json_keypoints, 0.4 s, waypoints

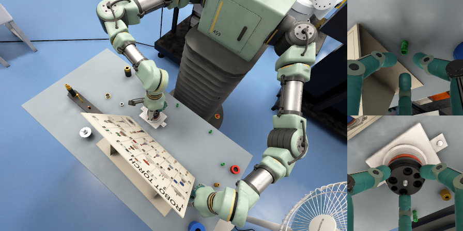R 468 -72 65, 0 -1 -100, -89 -45 0, 43, tips 0 -30 146, 26 15 146, -25 14 146. L 648 289 54, 11 -19 -98, 18 97 -16, 25, tips 0 20 147, 18 -11 146, -18 -10 146. Base. Camera 723 143 744, -40 -17 -90, -62 78 12
{"right": {"points": [467.6, -71.4, 185.3, 496.0, -58.3, 65.3, 439.9, -86.3, 65.3], "thumb": [0.0, -29.6, 145.9], "index": [26.1, 14.9, 146.0], "middle": [-24.7, 13.8, 146.1]}, "left": {"points": [634.5, 311.1, 171.1, 652.1, 310.7, 50.3, 643.8, 267.0, 57.6], "thumb": [0.0, 20.3, 146.8], "index": [17.9, -10.5, 146.2], "middle": [-17.8, -10.4, 146.4]}, "base": [0.0, 0.0, 0.000]}

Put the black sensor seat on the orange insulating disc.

{"right": {"points": [467.3, -71.6, 177.3, 489.3, -61.6, 57.3, 446.1, -83.2, 57.3], "thumb": [0.0, -21.9, 143.4], "index": [16.0, 8.2, 142.0], "middle": [-15.3, 8.7, 142.8]}, "left": {"points": [634.5, 310.9, 171.1, 652.1, 310.9, 50.3, 643.8, 266.8, 57.6], "thumb": [0.0, 21.4, 146.4], "index": [18.2, -10.6, 146.3], "middle": [-18.1, -10.5, 146.5]}, "base": [0.0, -0.1, 0.000]}
